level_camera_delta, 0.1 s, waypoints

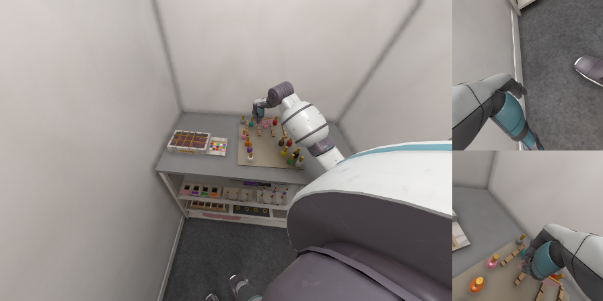R 186 550 728, 1 100 1, -29 -1 96, 0, tips 22 48 153, 30 68 155, 6 69 155. L -334 1268 -234, 4 84 -54, 37 -51 -78, 119, tips 22 14 152, 30 -130 154, 6 -130 154. Base. Head -32 49. Camera 1540, 0 75 66, 100 0 0

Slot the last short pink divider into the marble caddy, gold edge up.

R400490460499463500499t501507498i500496499m500497499 L500500500i500500500m500500500 B500500500 E504500
